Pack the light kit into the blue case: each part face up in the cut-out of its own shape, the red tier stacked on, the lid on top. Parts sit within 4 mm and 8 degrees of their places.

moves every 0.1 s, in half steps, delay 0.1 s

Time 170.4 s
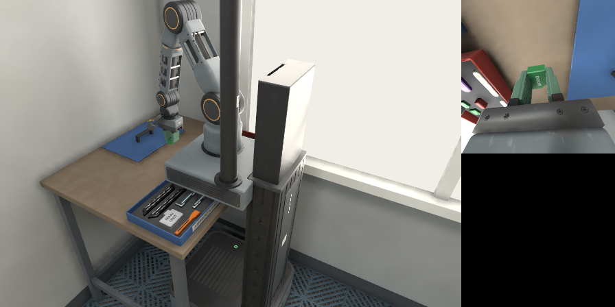C534 R438680543499600500413499550027e460550525

B477500500
B466500500
B457500500
B449500499
B442500499
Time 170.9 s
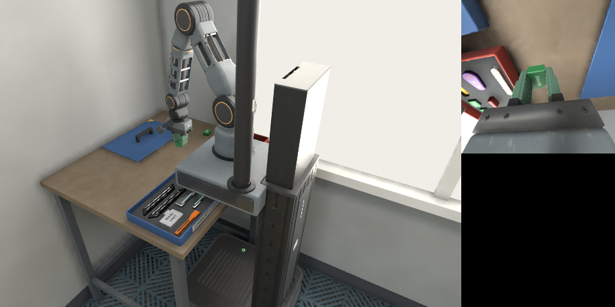C534 R453680534500600500413500550027e478550515

B438500500
B437500500
B437500499
B440500499
B446500500
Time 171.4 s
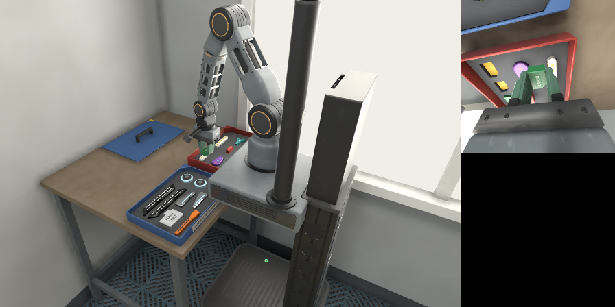C534 R483680517499600500413499550027e508550498

B453500500
B462500500
B473500500
B485500500
hold
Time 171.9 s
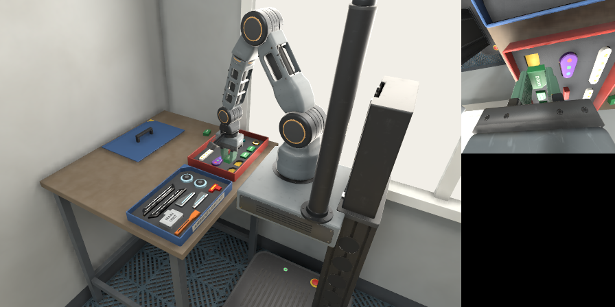C534 R501680507499600500413499550027e524550488

hold
B500500500
hold
hold
hold
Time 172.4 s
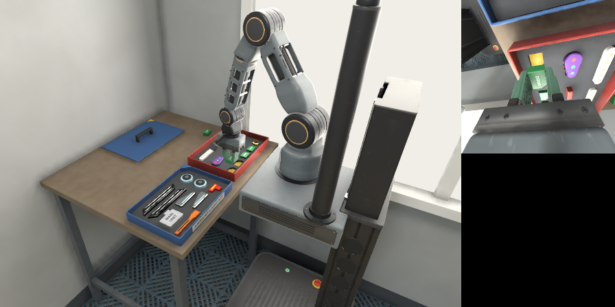C534 R502680506499600500413499550027e524550488

R504508497
R508516497
R506528497
R502538500500500498500
R500538500
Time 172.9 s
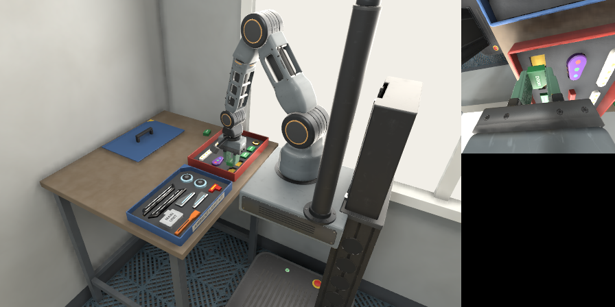C534 R503686506500600500413500550027e520554492

R498532500
R500522500
R500516500
R502512500
R500508500
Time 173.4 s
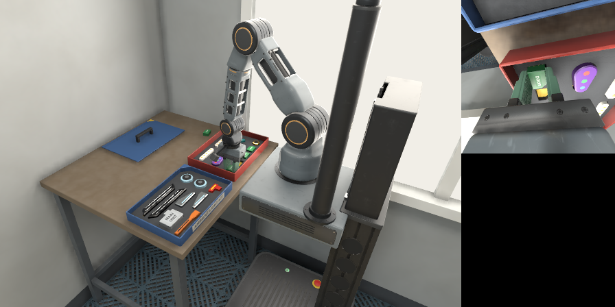C534 R503692506500600500413500550027e516559495

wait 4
R502500500
hold
hold
R502500500500500500510
R502500500500500500507
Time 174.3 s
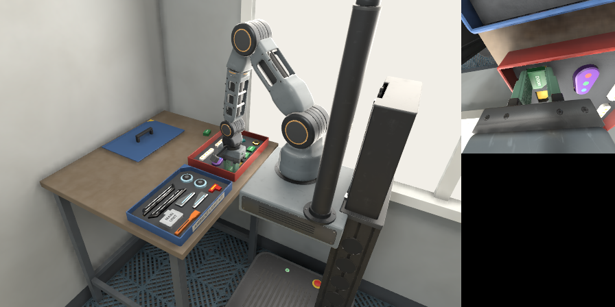C534 R503692506500600500413500550027e515559496

hold
hold
hold
hold
R498498500
R498488500
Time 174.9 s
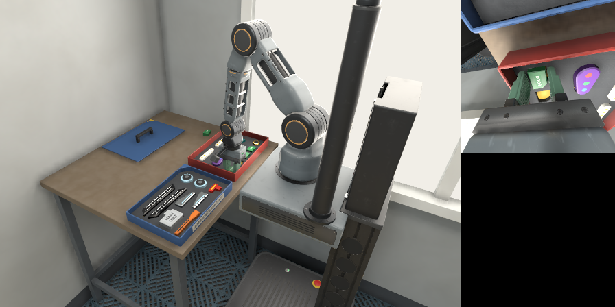C534 R503692506500600500413500550034e515559496

R498476502
R495462511
R491456525500498500512
R483468549500496500500
R472486573500494500500
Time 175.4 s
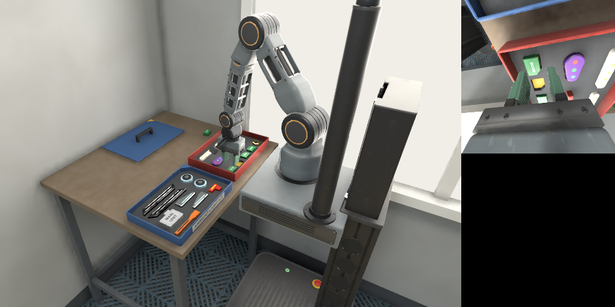C534 R501683512500600500413500548034e522553493

R461498596500490500500
R457500611500490500500
R456500615500490500500
R454500618500490500500
R454500618502490500500
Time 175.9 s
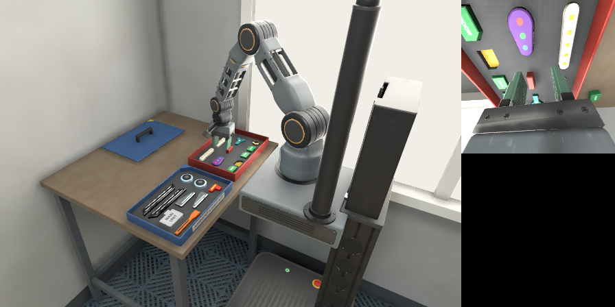C534 R489683542500600499408500540046e520563505

R454500618502488500500
R454500618500488500500
R454502616500490500500
R457504609502490502500
R461510596502492502500
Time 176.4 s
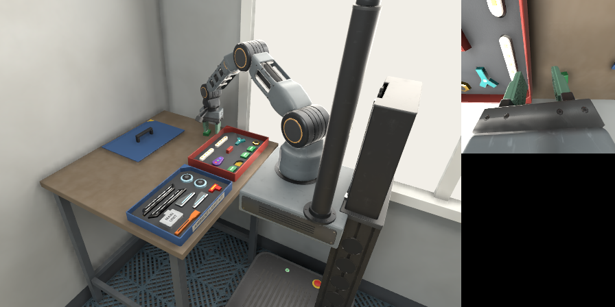C534 R476684577500600499404500529046e517584519

R470518573502494500500
R479526551502496500500
R488518526
R495508509
hold
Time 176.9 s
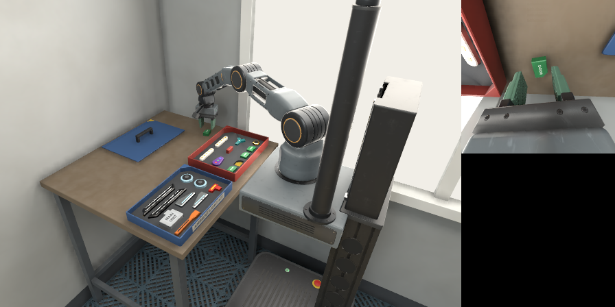C534 R472688587500600500404500527046e515601524

hold
hold
R500500500500498500500
hold
hold
hold
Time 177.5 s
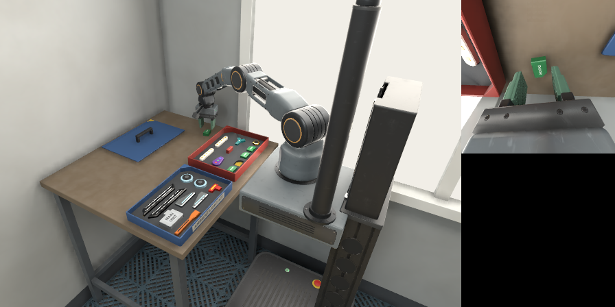C534 R472688587500600500403500526046e515601524

R496506503500502500500
R495516505500504502500
R496528503
R500534500
R500528500
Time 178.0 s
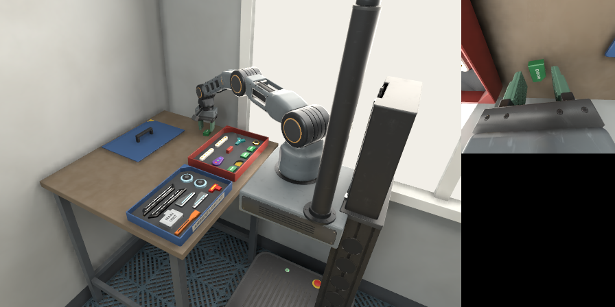C534 R472693588499600500404499528046e515606525

R500518500500500500460
R500508500500500500460
R500502500500500500460
hold
hold
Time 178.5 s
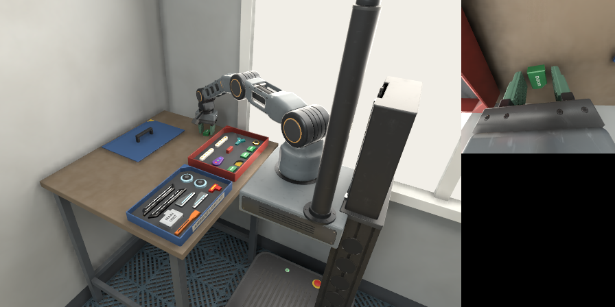C534 R472696588499600500404499528038e514608525

R500500500500500500462
hold
hold
R500498500
R500490500
R500476498
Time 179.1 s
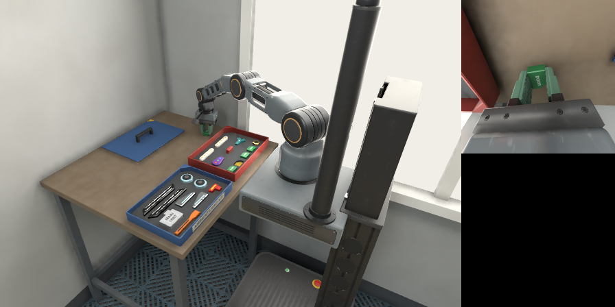C534 R472695588499600500404499528027e514607525

R505456491
R510440482500502500500
R521442465500504500500
R532456443500506498500
R546476423498508498500
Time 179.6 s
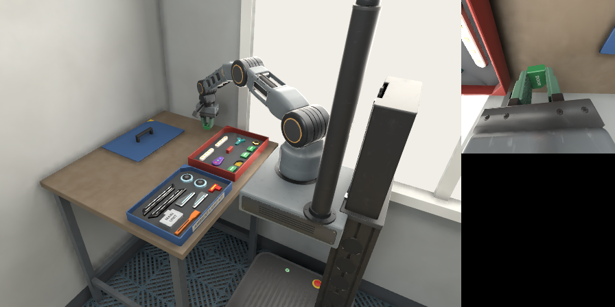C534 R475683582499600500405499530027e517586520

R554490408498508500500
R557498401500510500500
R558500397500510498500
R560500397498510498500
R560500399498510500500
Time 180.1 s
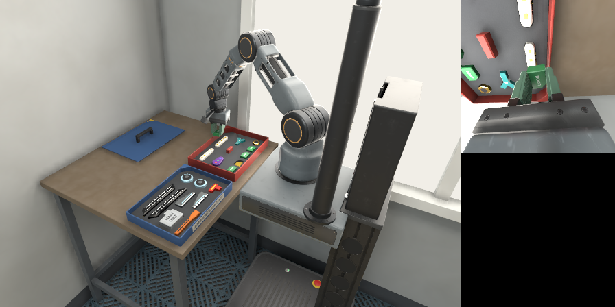C534 R490680555500600501408499538027e523564508

R558502399498510500500
R556502399498510498500
R554500408500510498500
R547500419500508500500
R535504436498506500500
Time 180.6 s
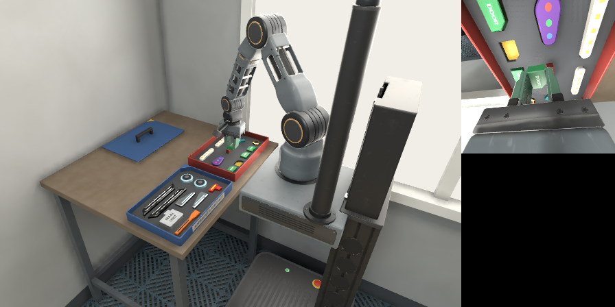C534 R506680525499600500412499547027e528553498

R524506458498504498500
R513504480
R505502491500502500500
hold
hold
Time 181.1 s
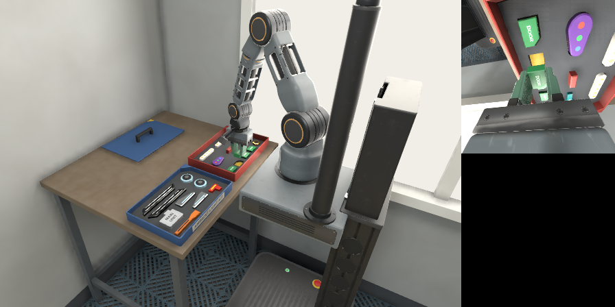C534 R510681519500600500413500550027e529551496

hold
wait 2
R500508500
R502516500
R502526500
R500534500
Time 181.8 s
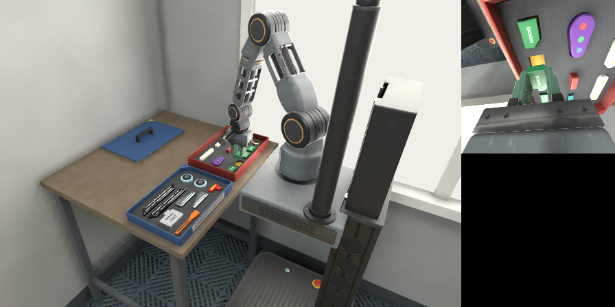C534 R510683519500600500413500550027e527554498

R500534500
R500528500
R500522500
R500516500
R500510500
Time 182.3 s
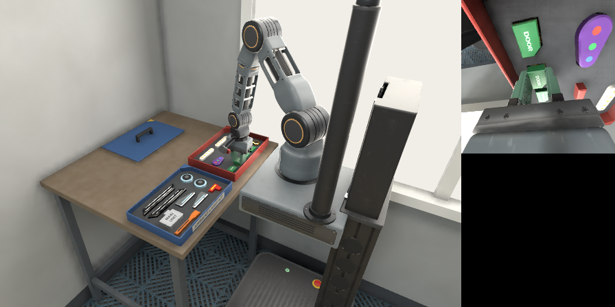C534 R510692519500600500413500550027e523559503

R500506500
hold
hold
R500502500500500500510
R500502500500500500507
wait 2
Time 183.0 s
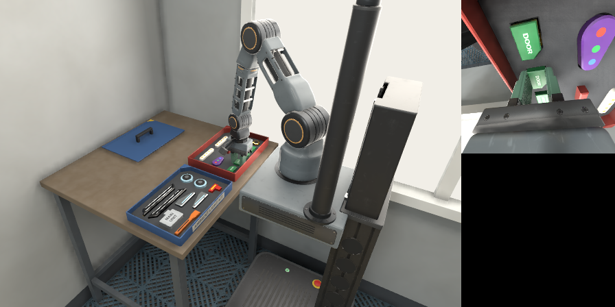C534 R510692519500600500413500550027e523560504

hold
hold
R500494500
R500484500
R499472504
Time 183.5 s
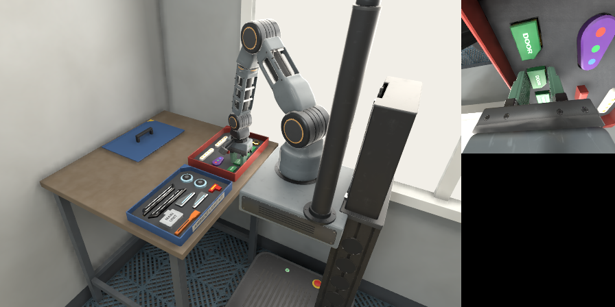C534 R510691519500600500413500550034e523559503

R495458511
R488460526500500498503
R480476545
R472490560
R468496571
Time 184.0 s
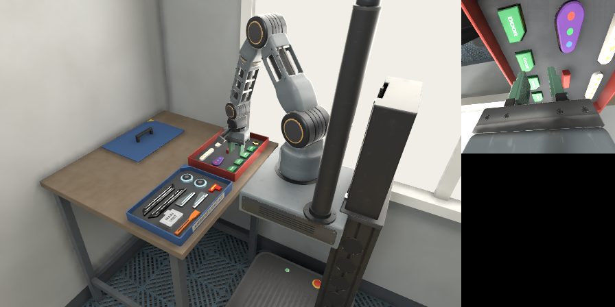C534 R506683529501600500413501550034e526556501

R469500567500498500503
R477504552
R486504532
R494502513
hold
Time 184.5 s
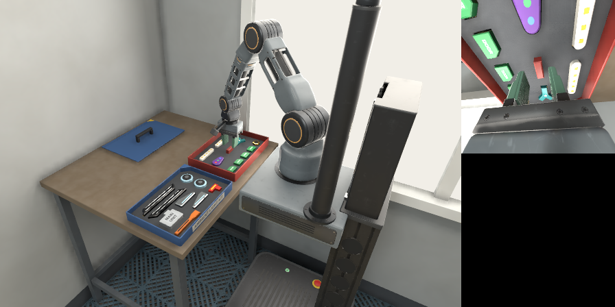C534 R500684541501600499413501549037e525561506

R498500500
hold
hold
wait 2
R500508502500502502500
R502518502
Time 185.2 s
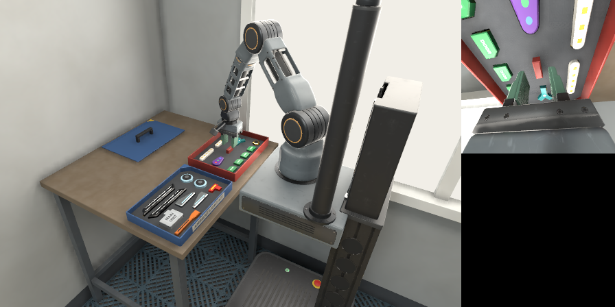C534 R500684541500600500413500549037e525561507

R502530500
R500538500
R498532500
R498520500
hold
